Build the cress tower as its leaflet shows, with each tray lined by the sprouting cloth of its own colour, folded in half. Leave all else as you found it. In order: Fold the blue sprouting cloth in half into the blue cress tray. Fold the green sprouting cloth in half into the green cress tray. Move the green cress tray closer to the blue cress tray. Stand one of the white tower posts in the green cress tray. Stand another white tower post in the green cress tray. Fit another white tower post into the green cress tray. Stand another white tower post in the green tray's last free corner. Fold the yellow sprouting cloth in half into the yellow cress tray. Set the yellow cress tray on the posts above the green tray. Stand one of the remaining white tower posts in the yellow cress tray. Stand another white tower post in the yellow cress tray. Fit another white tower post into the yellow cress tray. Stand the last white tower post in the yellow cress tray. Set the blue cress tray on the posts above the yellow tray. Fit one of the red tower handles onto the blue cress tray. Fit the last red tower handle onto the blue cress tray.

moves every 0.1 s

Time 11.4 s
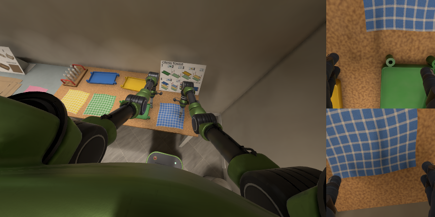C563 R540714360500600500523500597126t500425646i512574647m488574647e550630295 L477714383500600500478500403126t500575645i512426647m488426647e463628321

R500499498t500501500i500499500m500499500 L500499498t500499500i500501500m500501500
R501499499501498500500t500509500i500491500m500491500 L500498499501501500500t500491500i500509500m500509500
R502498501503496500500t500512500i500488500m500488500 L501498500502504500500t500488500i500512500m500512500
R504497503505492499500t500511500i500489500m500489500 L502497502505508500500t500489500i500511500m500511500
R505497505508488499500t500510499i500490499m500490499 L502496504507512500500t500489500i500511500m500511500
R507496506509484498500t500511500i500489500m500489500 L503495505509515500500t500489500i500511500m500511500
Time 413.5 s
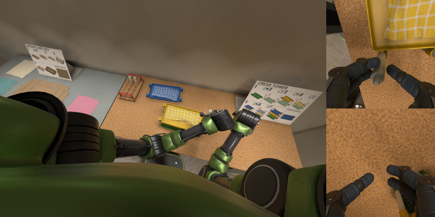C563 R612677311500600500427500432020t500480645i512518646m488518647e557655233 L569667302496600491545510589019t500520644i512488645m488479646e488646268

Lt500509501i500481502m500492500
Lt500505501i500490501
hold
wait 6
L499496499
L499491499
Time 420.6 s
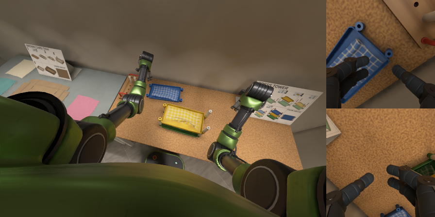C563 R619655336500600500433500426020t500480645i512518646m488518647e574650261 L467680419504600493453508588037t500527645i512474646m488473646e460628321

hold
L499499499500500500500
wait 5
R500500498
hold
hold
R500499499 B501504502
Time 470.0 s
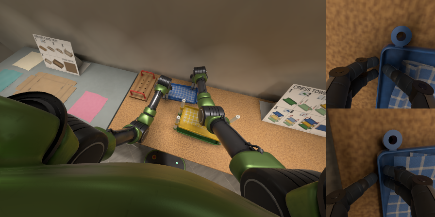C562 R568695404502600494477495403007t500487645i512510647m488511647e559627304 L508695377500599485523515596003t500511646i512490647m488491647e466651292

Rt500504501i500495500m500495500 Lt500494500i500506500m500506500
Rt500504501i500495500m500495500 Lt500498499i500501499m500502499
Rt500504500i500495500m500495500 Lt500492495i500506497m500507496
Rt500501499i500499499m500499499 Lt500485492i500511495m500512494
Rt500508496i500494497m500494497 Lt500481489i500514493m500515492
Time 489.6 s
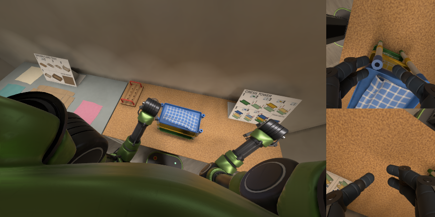C562 R643673292500600500406500467020t500481645i512518647m488518647e563653239 L487670330501600497495503600037t500528645i512474646m488474646e444653251

R550506457500515499500 L485499510503494501500
R546507459500513499500 L486499509502494501500
R538506465499511499500 L489500507502495501500
R529505473499509499500 L491500506
R519502482 L493500504501498500500
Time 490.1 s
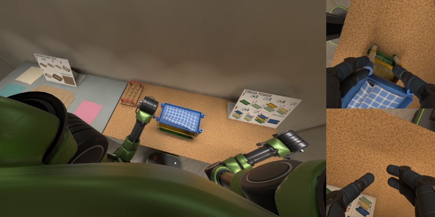C562 R659676278500600500401500483020t500481645i512518647m488518647e569653241 L483670334500600500489500599037t500528645i512474646m488474646e445653251

R510501490500503499500
hold
hold
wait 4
R498499500
L498500499
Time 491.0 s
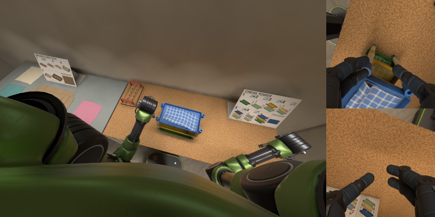C562 R661677276500600500401500485020t500481645i512518647m488518647e570653241 L482670335500600500488500599037t500528645i512474646m488474646e445653251

hold
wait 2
R499499499
hold
B501504501
B504515504
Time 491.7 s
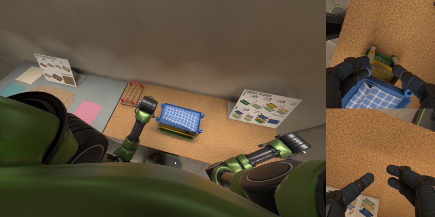C562 R661677277500600500401500485020t500481645i512518647m488518647e570653241 L482670335500600500488500599037t500528645i512474646m488474646e445653251

B508531509
B512545513
B513553515
B513553514
B512546512
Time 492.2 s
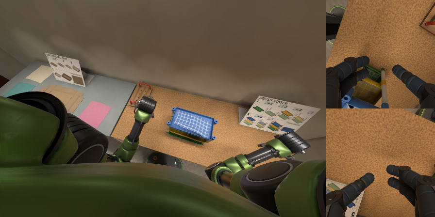C562 R655679278501600500401501484020t500481645i512518647m488518647e565655241 L476673336500600500488500599037t500528645i512474646m488474646e440655251

B509532509
B504514505
hold
hold
hold
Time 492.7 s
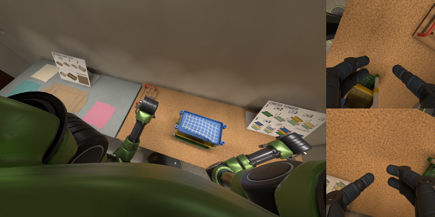C562 R656676272500600500401500485020t500481645i512518647m488518647e564652237 L477669330500600500488500599037t500528645i512474646m488474646e439652247

hold
hold
L493501502
hold
hold
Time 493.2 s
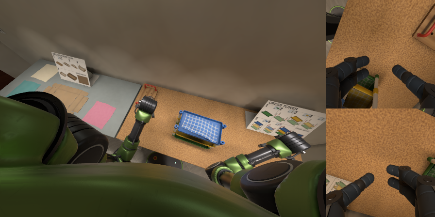C562 R653675273501600500401501485020t500481645i512518647m488518647e563652237 L474670332500600500488500599037t500528645i512474646m488474646e438652247

hold
hold
hold
hold
hold
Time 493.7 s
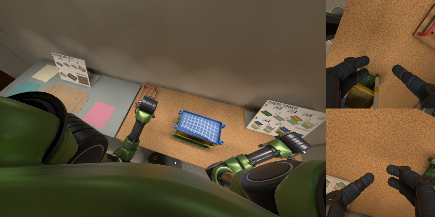C562 R658679278500600500401500484020t500481645i512518647m488518647e567655242 L479672335500600500487500599037t500528645i512474646m488474646e442655251

hold
L500500499500499499500
L503500500500497497500
L505501501501495495500
L506501503501493493500
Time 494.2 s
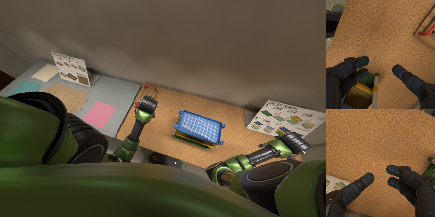C563 R659679278500600500401501484020t500481645i512518647m488518647e568655241 L480673335502600500485500599037t500528645i512474646m488474646e443655250

L508502504501491491500
L509502506501489489500
L512502507501487487500
L513501509501485485500
L515501510501483483500
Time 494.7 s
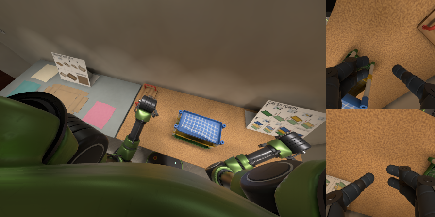C563 R658679278500600500401501484020t500481645i512518647m488518647e568655241 L485674338517598503470503595037t500528645i512474646m488474646e443655251

L516500513501481481500
L517499515501479480500
L518497518501477478500
L518496520500475476500
L517494523500474474500
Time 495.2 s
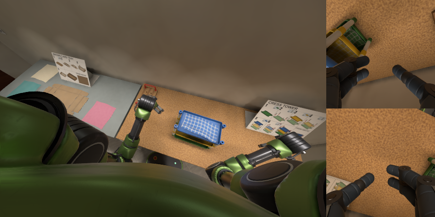C563 R658679278500600500401501484020t500481645i512518647m488518647e568655241 L493673344542590513445514583037t500528645i512474646m488474646e444655252

L515492526500472472500
L513490529500470471500
L510489531500469470500
L507486534499467469500
L502486535499466467500
